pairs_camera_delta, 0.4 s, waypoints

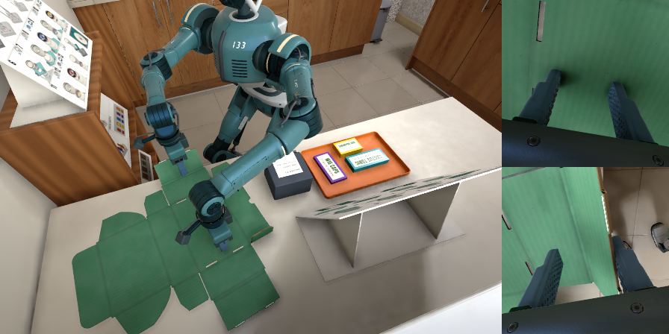R -227 -4 864, 5 62 78, -50 -66 56, 51. L -89 198 748, 4 63 78, -50 -66 56, 50. Base. Camera 717, -4 -63 -78

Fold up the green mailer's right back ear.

R: position x=+0 y=+4 z=+0 rotation rx=+0.1 ry=+0.0 rz=+0.0 grip=-40 | L: position x=+0 y=+9 z=+12 rotation rx=+0.4 ry=+0.1 rz=+0.0 grip=+1
